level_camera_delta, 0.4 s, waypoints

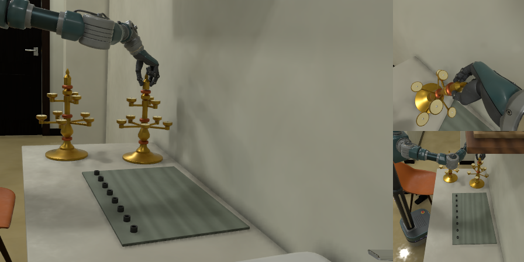R -194 174 1719, -1 100 1, 82 0 57, 21, tips 15 27 124, 24 62 126, 6 65 125, -9 40 60, -21 39 55. Base. Camera 495, 1 20 98, 100 -7 0

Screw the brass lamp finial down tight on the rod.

R502500498498601501486t501514496i498490497m500492497r500500498l500501497 B500500500
